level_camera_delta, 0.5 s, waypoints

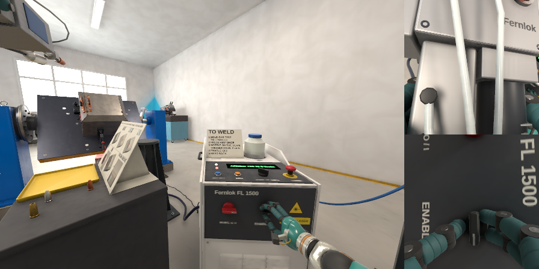R 250 379 481, -29 12 95, -3 -99 12, 18, tips 0 -16 145, 12 16 147, -12 23 144. L -305 -134 173, 2 82 57, 86 -31 41, 71, tips 0 51 144, 12 -39 146, -12 -36 145. Base. Head -20 8. Camera 946, 0 14 99, 100 0 0

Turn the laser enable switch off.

R499500505499500500493t500510499i500499499m500502502 L501494498499500501485t500472497i500523496m500521497 B500500500
